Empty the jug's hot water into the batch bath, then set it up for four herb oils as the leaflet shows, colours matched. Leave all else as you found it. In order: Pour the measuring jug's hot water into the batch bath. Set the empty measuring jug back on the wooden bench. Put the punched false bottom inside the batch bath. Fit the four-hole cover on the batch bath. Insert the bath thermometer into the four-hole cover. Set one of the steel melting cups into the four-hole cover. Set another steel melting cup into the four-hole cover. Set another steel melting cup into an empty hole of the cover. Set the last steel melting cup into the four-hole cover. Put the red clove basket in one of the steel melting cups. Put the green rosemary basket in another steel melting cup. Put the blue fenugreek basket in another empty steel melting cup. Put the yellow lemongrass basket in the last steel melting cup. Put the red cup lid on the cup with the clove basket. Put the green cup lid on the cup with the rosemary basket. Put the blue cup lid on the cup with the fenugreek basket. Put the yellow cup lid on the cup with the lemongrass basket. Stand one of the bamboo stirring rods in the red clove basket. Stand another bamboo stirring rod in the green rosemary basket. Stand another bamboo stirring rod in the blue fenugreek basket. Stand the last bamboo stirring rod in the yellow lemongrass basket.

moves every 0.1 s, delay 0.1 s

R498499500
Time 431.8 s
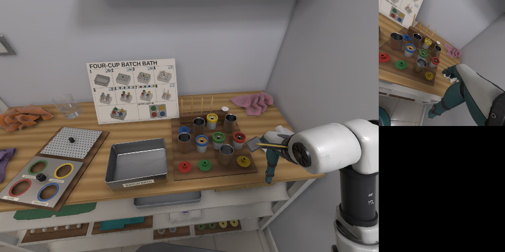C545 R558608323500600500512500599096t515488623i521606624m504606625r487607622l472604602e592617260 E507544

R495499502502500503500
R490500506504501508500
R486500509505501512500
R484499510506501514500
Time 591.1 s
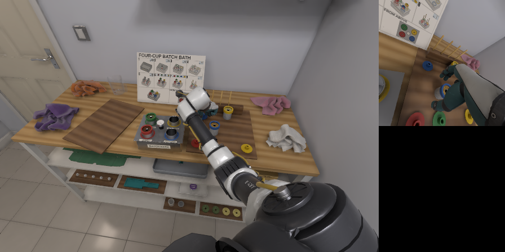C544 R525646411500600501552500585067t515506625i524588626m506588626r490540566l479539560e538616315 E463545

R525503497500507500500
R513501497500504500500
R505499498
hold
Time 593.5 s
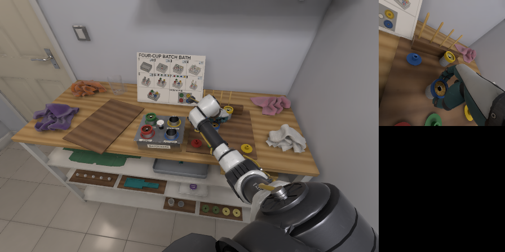C544 R536655411500600500561500579050t515514625i524578626m506579625r490540566l479539560e545617313 E463545

Rt501516498i500495499m500493499r500500497l501500497
R499496498t501519497i499492499m500492498
R492486496500501500500r500500497
R483475493t501517497i499490499m500490498r500500497l501500497
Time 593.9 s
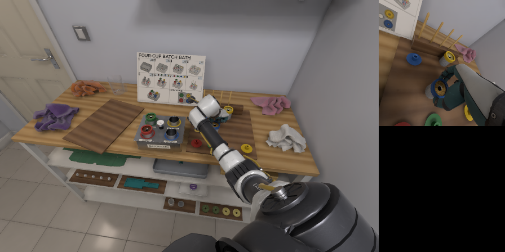C544 R536655410500600500561500579047t515516624i524578625m506578625r490540564l479539557e545617313 E463545

R468468488500502500500
R456467483500503499500r500500497
R448468480500504500500r500500497l500500498
R447469480500504500500
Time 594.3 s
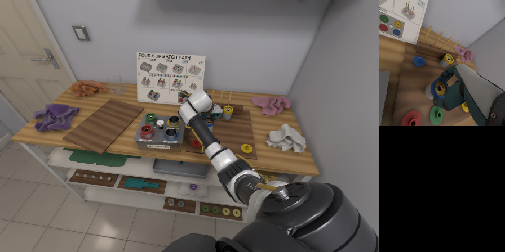C544 R525645407500600500563500578047t515516624i524578625m506578625r490540561l479539555e537618313 E463545

R448469480500504500500
R449469480500503500500i499491499r500501498l500501498
R449469480500503500500
R449471481500503500500
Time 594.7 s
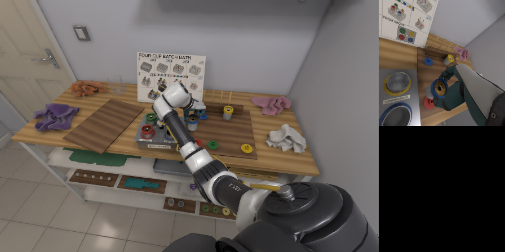C544 R505634399500600500567500574047t515516624i524578625m506578625r491540558l479540553e519616312 E463545

R452477482500504500500r499501499l500501499
R459486484
R473500488499502500500
R486511493r500502499l500501500
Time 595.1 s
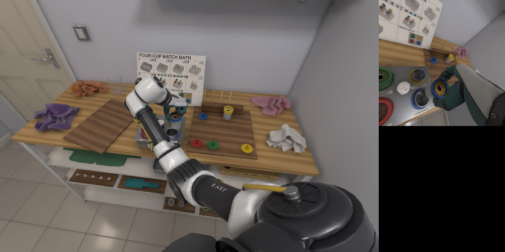C544 R486625392500600501570500571047t515516624i524578625m506578625r490541557l478541551e500610309 E463545

R496511497
hold
hold
hold
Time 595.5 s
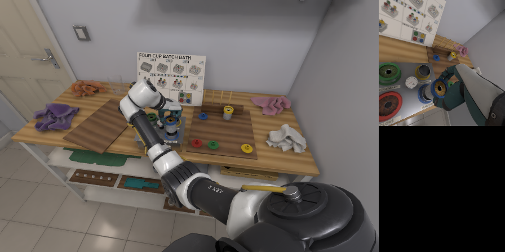C544 R483629391500600500571500570047t515516624i524578625m506578625r490543556l478542551e500611308 E463545

hold
hold
hold
R500503499501500499500
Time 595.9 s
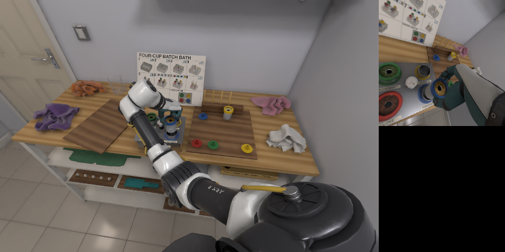C544 R483629391500600500571500571047t515516624i524578625m506578625r490543556l478542551e500611308 E463545

R500508498
R500511497
R499510498
R499513498
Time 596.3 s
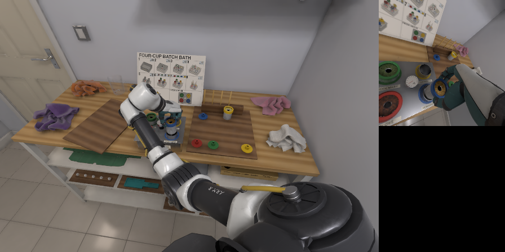C544 R483632391501600500571499571047t515516624i524578625m506578625r490543556l478542551e500612306 E463545

R500517499
R500522499
R500524499
R500520498
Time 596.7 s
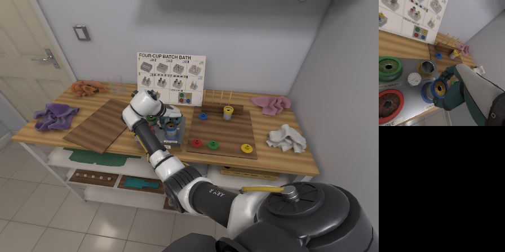C544 R483639391501600500571499571047t515516624i524578625m506578625r490543556l478542551e501614305 E463545

R500513498
R500505498
R500501498
hold
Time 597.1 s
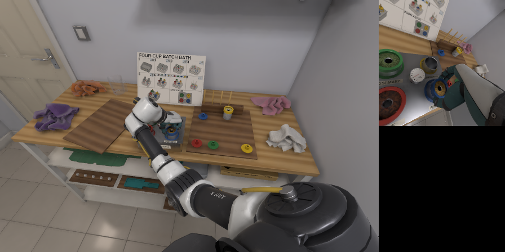C544 R483646391501600500571499571047t515516624i524578625m506578625r490543556l478542551e502615304 E463545

hold
Rt501509499i499495499m500495499
Rt501500500i500499500m500499500
Rt500498500i500502500m500502500
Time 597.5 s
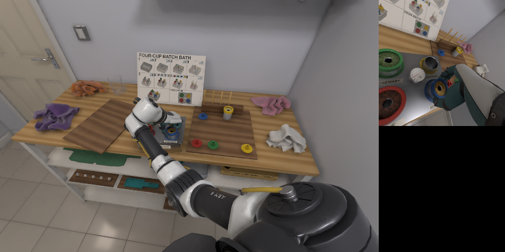C544 R483646391501600500571499571047t516516624i524578625m506578625r490543556l478542551e502615304 E463545

Rt500496500i500505500m500505500
Rt499492500i500510500m500510500r500499502l500499501
Rt499492500r500497503l501498505
Ri500505500m500505500r500498506l500499503
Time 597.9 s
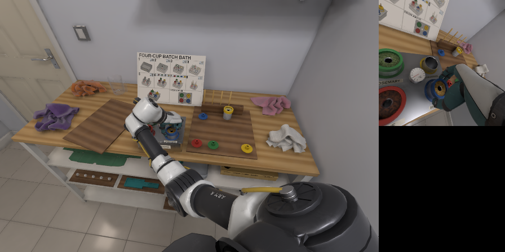C544 R483646391501600500571499571061t515509624i524585626m506585625r490542557l478541552e502615304 E463545

Rt500498500i500501500m500501500r500499504l501498504
R499492499l501498503
R499481499r500500502l501498503
R499471499m500501500r500500502l500500502
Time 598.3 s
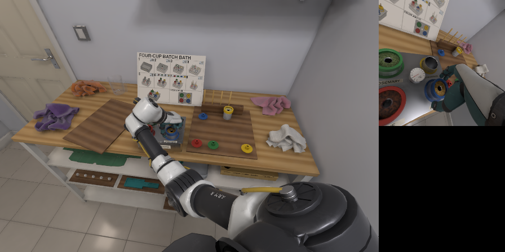C544 R483645391501600500571499571067t515506624i524588625m506588625r490540562l479539556e502615304 E463545

R500469498r500500502
R500476498r500500502l500500501
R500487498r500500502l500500502
Rr500500502
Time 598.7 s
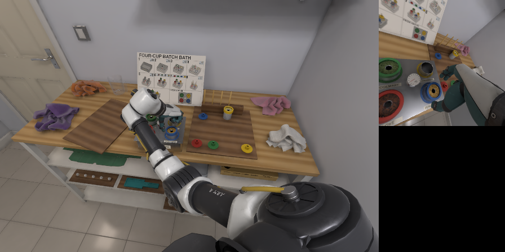C544 R483635391501600500571499570067t515506624i524588625m506588625r490540564l478539558e501613306 E463545

hold
hold
B503497500
B511490500
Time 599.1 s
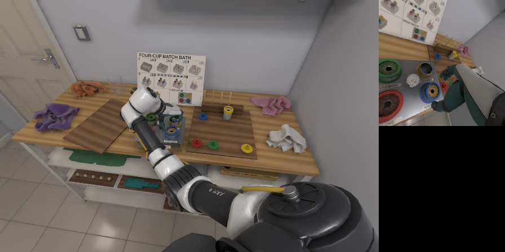C544 R483634391501600500571499571067t515506624i524588625m506588625r490540566l478539560e501613306 E463545

B521479500
B530470501
B536465501
B537465501
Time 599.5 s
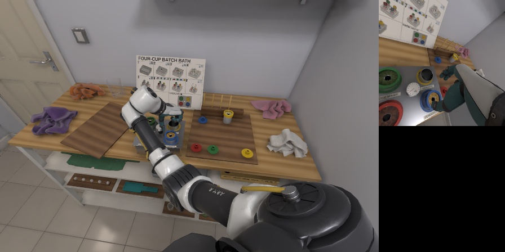C544 R484633393501600501571498571067t515506624i524588625m506588625r490540566l478539560e501613309 E463545

B532469500
B524477500
B511489500
Rt500499500
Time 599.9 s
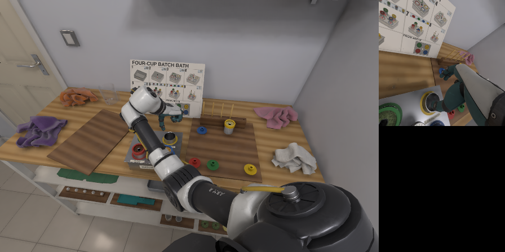C545 R483635390501600500571500571067t515506624i524588625m506588625r490540566l478539560e500613302 E463545

hold
hold
hold
hold
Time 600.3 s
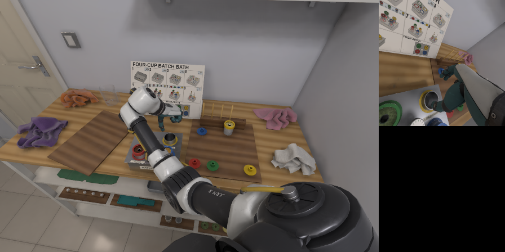C544 R483633391501600501571499571068t515505624i524588625m506588625r490540566l478539560e500613307 E463545

hold
hold
hold
hold
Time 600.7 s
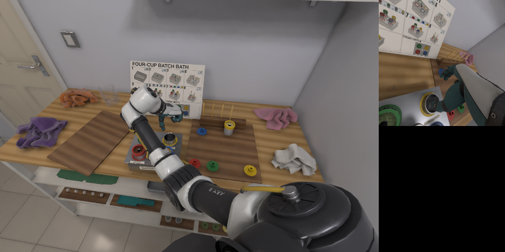C544 R483635391501600500571499570068t515505624i524588625m506588625r490540566l478539560e500613305 E463545

hold
R512498502500503500500
R526499507500507500500
R542502511500511500500
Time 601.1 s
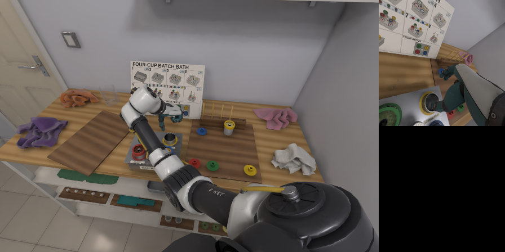C544 R485634391501600500572499570068t515505624i524588625m506588625r490540566l478539560e501613307 E463545

R550507513500513500500
R555509514500514500500
R555510514500514500500
R554509513500514500500
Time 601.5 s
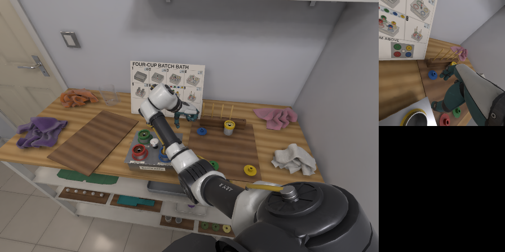C544 R503637397501600500582499557068t515505624i524588625m506588625r490540566l478539560e513614312 E463545

R554510513500514500500
R554509514501515500500
R555509514501515500500
R555509514500515500500
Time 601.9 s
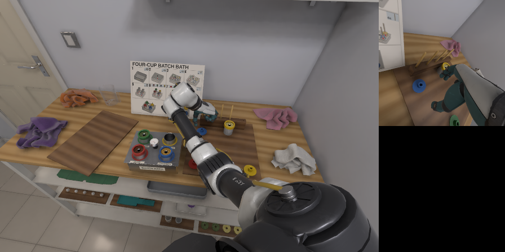C544 R524642402500600500592500540068t515505624i524588625m506588625r490540566l478539560e526613318 E463545

R554509513500514500500
R549508512500513500500
R543507510501511500500
R533505508500508500500
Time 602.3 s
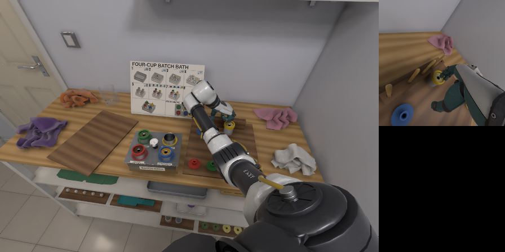C544 R545646408500600500598500522068t515505624i524588625m506588625r490540566l478539560e535608323 E463545

R523503505500506500500
R512500502
hold
hold
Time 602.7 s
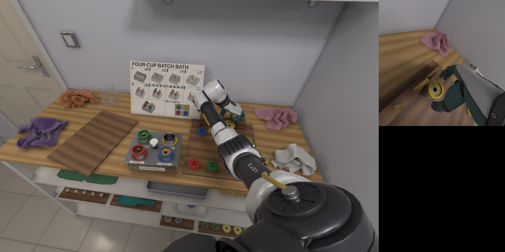C544 R555648411499600500599501513068t515505624i524588625m506588625r490540566l478539560e538604327 E463545

R500498498
hold
hold
hold
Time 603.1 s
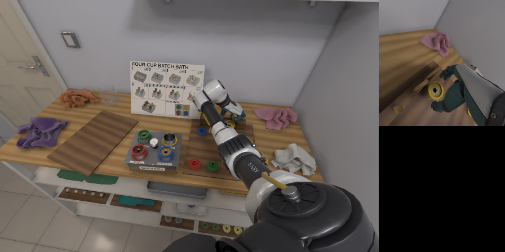C544 R555648411500600500599500513068t515505624i524588625m506588625r490540566l478539560e538604327 E463545

R500505498t500501500
R500512498t500506500i500498500m500497500r500500499l501500499
R500516498t500504500i500497500r500500501l501500500
R500514498t500506500m500497500r500500499l500500499
